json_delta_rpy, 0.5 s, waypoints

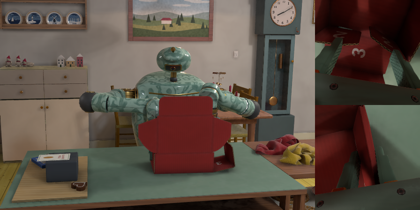R 585 -146 50, 43 -4 -90, -6 -100 2, 25. L 571 71 91, 0 -1 -100, -100 3 0, 76. Base. Camera 2117 -385 545, -97 16 -18, 16 99 1

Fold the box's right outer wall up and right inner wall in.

{"right": {"position": {"x": 5.7, "y": -15.1, "z": -26.0}, "rotation": {"roll": -11.4, "pitch": 0.8, "yaw": 0.1}}, "left": {"position": {"x": 0.2, "y": 0.9, "z": -10.8}, "rotation": {"roll": -0.3, "pitch": 0.0, "yaw": 0.1}}, "base": {"forward": 0.2, "left": -0.2, "turn_left": 0.0}}
